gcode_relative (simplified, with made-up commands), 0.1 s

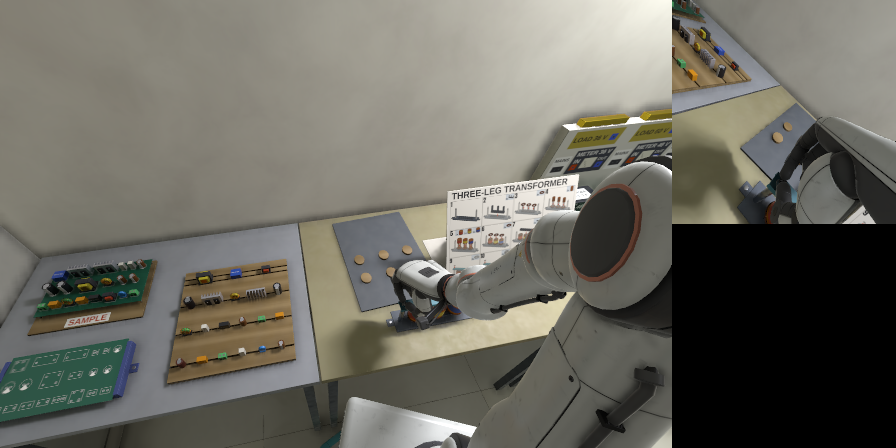R 463 77 99, 1 2 -100, 77 63 2, 0, tips 23 52 155, 26 78 158, 9 64 89, -14 61 80, -31 59 72. Base. Camera 19 174 859, 67 15 -73, 22 -98 0

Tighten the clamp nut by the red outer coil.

M100 (index) 0.0 1.5 0.1
